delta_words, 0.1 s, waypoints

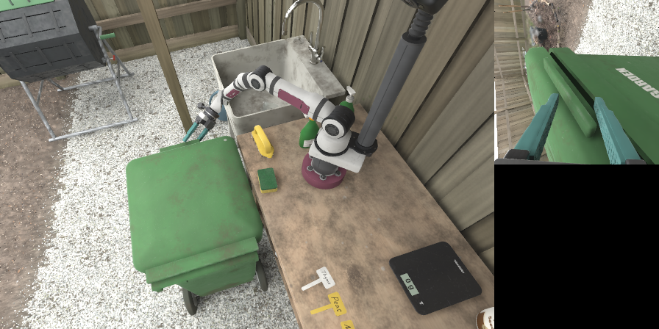R -309 929 769, -65 52 -56, 48 85 22, 52. Camera 1821, -5 82 56, 100 6 0

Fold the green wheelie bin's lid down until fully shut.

R down 43 near 2 tipnear 2 cw 3 tipright 2 close 1
